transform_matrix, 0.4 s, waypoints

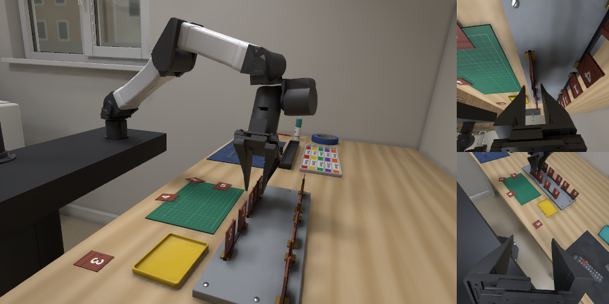R 224 -217 200, 52 48 -71, 71 -70 5, 75. L 536 86 54, -4 -53 -85, 100 -7 -1, 30. Camera 604 -447 278, -23 93 -28, 97 25 6
right matrix: 0.472 0.710 0.523 0.224 0.530 -0.702 0.476 -0.217 0.705 0.052 -0.707 0.200; gripper: 0.075
left matrix: 0.053 0.998 -0.040 0.536 0.846 -0.067 -0.528 0.086 -0.530 -0.006 -0.848 0.054; gripper: 0.030

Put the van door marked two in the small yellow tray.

left matrix: 0.056 0.998 -0.036 0.537 0.846 -0.067 -0.530 0.086 -0.531 -0.001 -0.847 0.055; gripper: 0.022
